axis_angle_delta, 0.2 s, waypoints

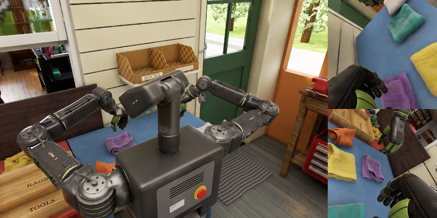R 385 -286 981, 21 4 -98, 52 84 14, 28, tips 15 25 124, 21 68 125, 4 68 125, -13 68 121, -27 71 109. L 484 -18 955, 19 18 -96, -24 96 13, 26, tips 15 -26 124, 21 -67 125, 4 -67 125, -12 -68 122, -27 -70 109. Base. Camera -412 290 1536, 75 -48 -46, -55 -84 -2

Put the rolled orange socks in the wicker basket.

right position: 0.0 0.0 -0.1; rotation: -0.42 0.91 -0.01 0.1; gripper: 2.8; thumb: 0.0 0.0 0.0; index: 0.0 0.0 0.0; middle: 0.0 0.0 0.0; ring: 0.1 0.0 0.0; little: 0.0 0.0 0.0
left position: -1.3 1.8 0.1; rotation: -0.10 0.32 0.94 1.6; gripper: 2.7; thumb: 0.0 0.1 0.0; index: 0.0 0.0 0.0; middle: 0.0 -0.1 0.1; ring: 0.0 0.0 0.0
base: 0.0 0.0 0.0
